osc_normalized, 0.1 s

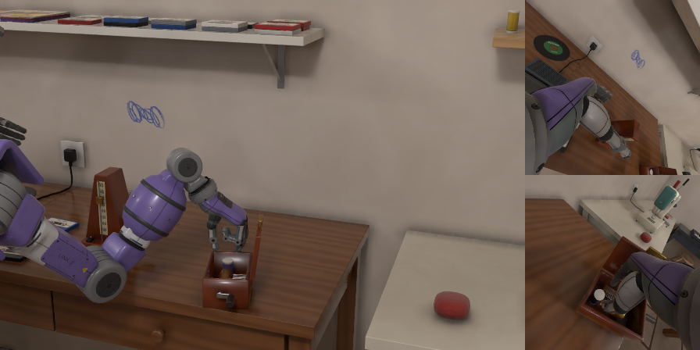R 508 -463 100, 7 11 -99, 31 -95 -8, 20, tips 15 22 125, 15 71 126, 6 43 74, -10 40 66. L 523 97 319, 22 -92 -32, -85 -34 41, 96, tips 15 12 123, 21 -106 124, 4 -106 125, -13 -107 122. Camera -844 -1007 737, 90 31 -31, 33 -95 1

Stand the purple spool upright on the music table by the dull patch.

[0.018, 0.003, -0.062, 0.030, -0.016, 0.017, 0.58, 0.000, 0.000, 0.000, 0.000, 0.000, 0.000, 0.000, 0.000, 0.000, 0.000, 0.000, 0.000, 0.000, 0.000, 0.000, 0.000, 0.000, 0.000, -1.00, 0.000, 0.000, 0.000, 0.000, 0.000, 0.000, 0.000, 0.000, 0.000, 0.000, 0.000, 0.000]
